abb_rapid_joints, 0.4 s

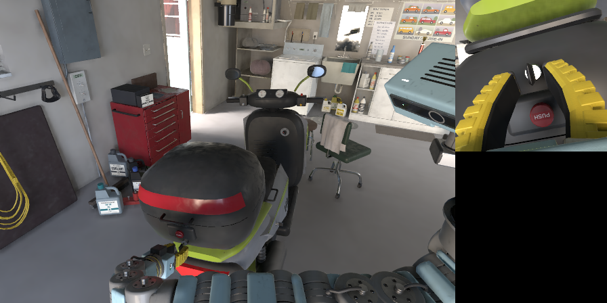R joints -35 31 6 -2 -62 -35 -82, 784 24 976, 4 -90 -43, 99 10 -12, 29. Torso joints 166. Base. Camera 392 513 1659, 37 -80 -47, -90 -43 2
MoveAbsJ [-34.5,30.6,5.9,-2.4,-61.5,-34.8,-81.6], vmax, fine, tool0;
g_MoveTo 29.0;
Set_torso [166.2];
Set_base [0.0,0.0,0.0];

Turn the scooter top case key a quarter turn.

MoveAbsJ [-37.3,31.2,8.9,-3.9,-62.6,-33.1,-79.3], vmax, fine, tool0;
g_MoveTo 28.0;
